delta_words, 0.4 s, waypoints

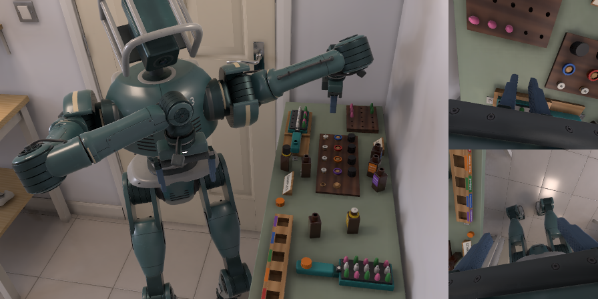R -141 710 799, 0 100 0, -97 0 -23, 110. L 322 872 1330, 0 100 1, -21 1 -98, 19. Base. Camera 952, -5 61 79, 100 7 0

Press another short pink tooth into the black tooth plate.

R right 0 L right 73 down 8 away 25 tipright 1 B500501500
